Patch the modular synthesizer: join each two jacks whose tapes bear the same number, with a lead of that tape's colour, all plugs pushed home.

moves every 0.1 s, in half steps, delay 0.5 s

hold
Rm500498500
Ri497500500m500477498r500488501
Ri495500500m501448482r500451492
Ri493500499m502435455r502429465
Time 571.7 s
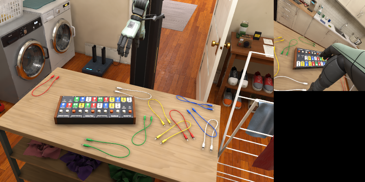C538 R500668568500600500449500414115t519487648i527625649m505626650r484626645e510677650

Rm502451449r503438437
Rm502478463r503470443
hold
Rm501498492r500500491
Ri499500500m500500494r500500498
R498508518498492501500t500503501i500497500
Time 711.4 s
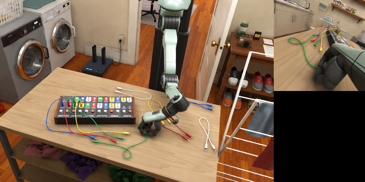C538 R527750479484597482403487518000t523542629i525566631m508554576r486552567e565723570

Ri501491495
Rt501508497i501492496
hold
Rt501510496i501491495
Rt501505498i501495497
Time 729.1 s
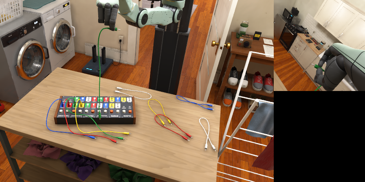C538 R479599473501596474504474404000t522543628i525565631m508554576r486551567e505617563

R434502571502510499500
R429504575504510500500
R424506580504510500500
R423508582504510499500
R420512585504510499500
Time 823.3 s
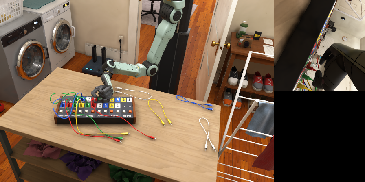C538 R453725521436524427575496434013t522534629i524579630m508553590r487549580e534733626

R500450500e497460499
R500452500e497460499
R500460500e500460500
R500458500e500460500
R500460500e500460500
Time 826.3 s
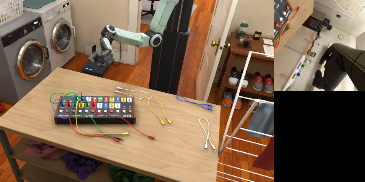C538 R453667521436524427575496434013t522534629i524579630m508553590r487549580e534675626

R514524520511510474500
R519532527514514460500
R522536528516518453500
R520536529519522450500
R517534526518524448500
R513532523518528448500
R514530520516532448500
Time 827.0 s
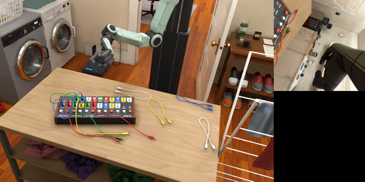C538 R454670523437534430572492431013t522534629i524579630m508553590r487549580e536676627

R514526520515534451500
R512526519516536453500
R509526518516538453500
R509526518515540455500
R509524518514542458500
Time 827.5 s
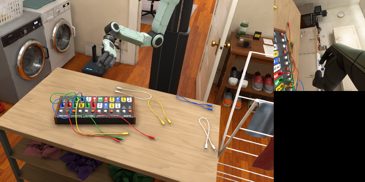C538 R460682532450571451547475415013t522534629i524579630m508553590r487549580e538676628

R509524518512544461500
R509524518511546461500
R509524518511548463500
R508524516512550465500
R508524516511550468500
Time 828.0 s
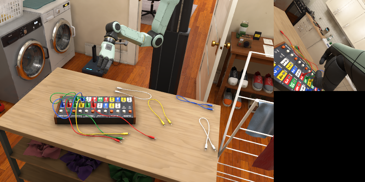C538 R464690538475594477502477403013t522534629i524579630m508553590r487549580e537676627

R509524518510552470500
R509522518509554473500
R509522518508556476500
R510524520508556477500
R510524520510556481500
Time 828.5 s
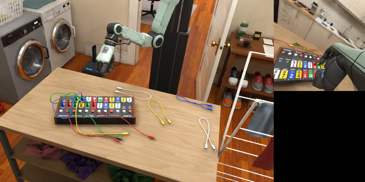C538 R468698544504600492454495411013t522534629i524579630m508553590r487549580e538676625

R512524519509558484500
R512524519507558486500
R513524521508558488500
R514524520507560491500
R514524520506560493500
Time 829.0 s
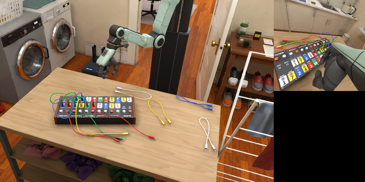C538 R471704549526596492418518446013t522534629i524579630m508553590r487549580e540676625

R514526520507560497500
R515526522508560499500
R518528523508560503500
R520528522509560507500
R520530522511560511500
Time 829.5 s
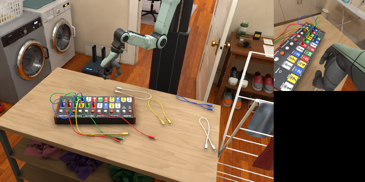C538 R475711554531593481405532500013t522534629i524579630m508553590r487549580e544677626

R520530522510558513500
R522532523511556517500
R523534525515554522500
R523538525517552528500
R526542526518548529500
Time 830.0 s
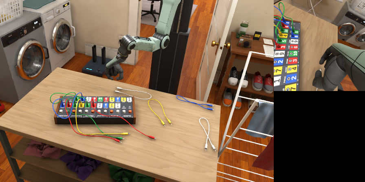C538 R479718560516595473421529554013t522534629i524579630m508553590r487549580e549678627

R526544526520540529500
R522548523521530526500
R514550514515518516500
R507548506507508506500
R501528502
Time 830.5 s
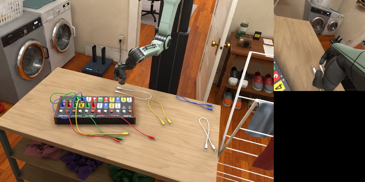C538 R483728567485597484456508590013t522534629i524579630m508553590r487549580e552678625

hold
R500500500
hold
R497504499
R485518495
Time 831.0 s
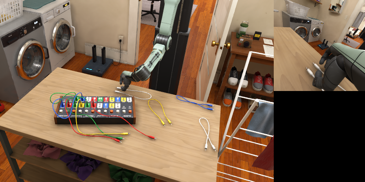C538 R487741573464593504480488597013t522534629i524579630m508553590r487549580e552677619

R474532489
R477532490
R484524493
R493518498
R496514500498498501500
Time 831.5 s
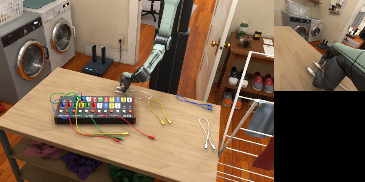C538 R487742573464593504480488597013t522534629i524579630m508553590r487549580e552677619

R498510501
R501508502
Rt500499501
hold
Ri499499500
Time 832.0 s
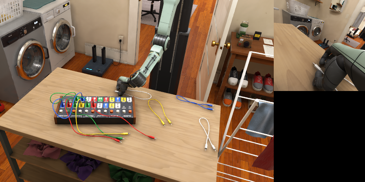C538 R482750571464593504480488597013t522534629i524579630m508553590r487549580e548675613

hold
Rt500500501
R499506503t500504501i501496501
R499504503
Ri501495500
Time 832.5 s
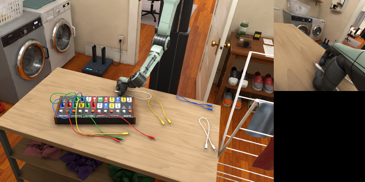C538 R482750571464593504479488597012t523535628i524579630m508553590r487549580e548675613

R501504502i500495500
Rt499501500i500495500
R501502502t499501500i500495500
Rt499502500i500495500
Rt500503500i501495500
